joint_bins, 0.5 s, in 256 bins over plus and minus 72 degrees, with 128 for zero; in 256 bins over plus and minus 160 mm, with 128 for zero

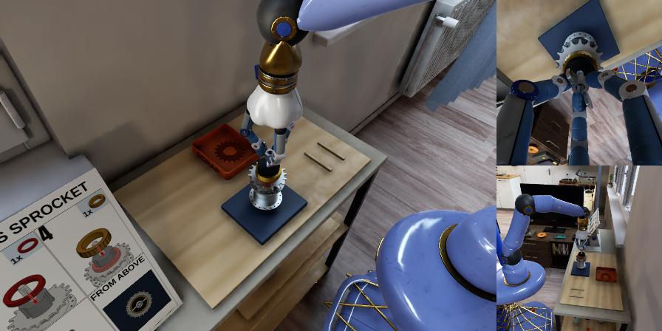R joints 29 21 50 99 -17 68 -169, 487 82 190, 0 1 -100, -97 -25 0, 14, tips 0 -14 146, 14 9 147, -13 8 146. Torso joints 405. Camera 311 477 635, 32 -58 -75, -86 -51 2

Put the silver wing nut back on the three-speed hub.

130 130 131 129 126 127 130 0 128 128 128 128 128 128 128 128 128 128
